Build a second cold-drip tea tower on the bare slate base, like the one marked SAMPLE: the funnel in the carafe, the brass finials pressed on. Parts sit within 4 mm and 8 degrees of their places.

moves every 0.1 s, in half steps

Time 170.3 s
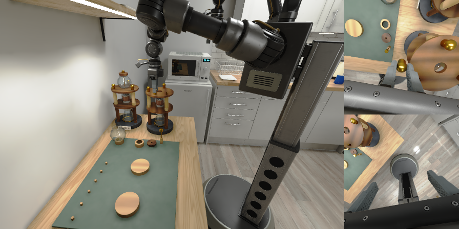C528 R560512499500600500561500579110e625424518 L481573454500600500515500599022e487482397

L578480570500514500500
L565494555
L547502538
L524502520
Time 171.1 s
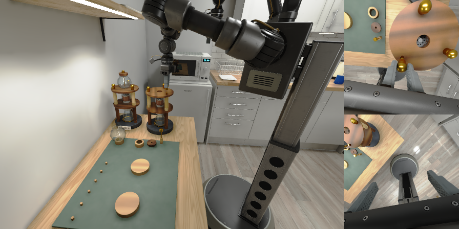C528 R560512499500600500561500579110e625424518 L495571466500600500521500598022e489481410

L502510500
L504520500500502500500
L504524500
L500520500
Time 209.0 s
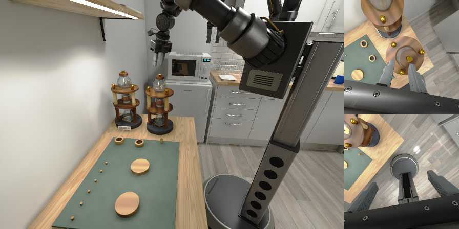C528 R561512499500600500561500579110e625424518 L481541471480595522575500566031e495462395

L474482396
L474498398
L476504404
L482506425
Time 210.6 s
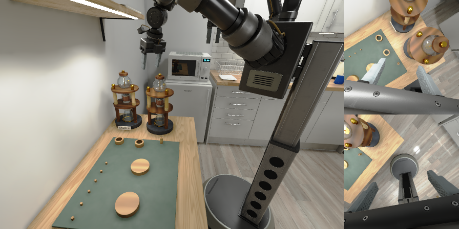C528 R561512499500600500561500579110e625424518 L474539444480596522575500566070e496466369

hold
hold
hold
hold
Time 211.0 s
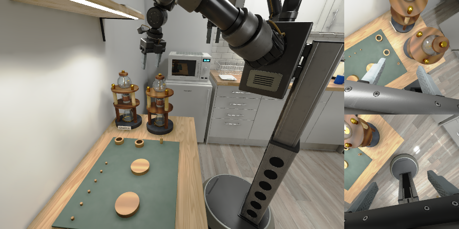C528 R560512499500600500561500579110e625424518 L474539444480596522575500566070e496466369

done
